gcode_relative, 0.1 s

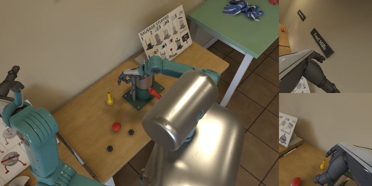R 409 -317 1022, 15 46 -88, 95 -31 0, 47, tips 15 4 125, 15 89 126, 6 44 74. L 541 131 1561, 64 -76 -11, -75 -65 14, 96, tips 15 12 123, 21 -106 124, 4 -106 125. Base. Camera 44 336 2048, 23 -52 -82, -92 -40 0

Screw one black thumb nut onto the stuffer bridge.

T1 G91 G1 X0.2 Y18.9 Z-12.8 A-2.5 B0.9 C2.9 S46.7
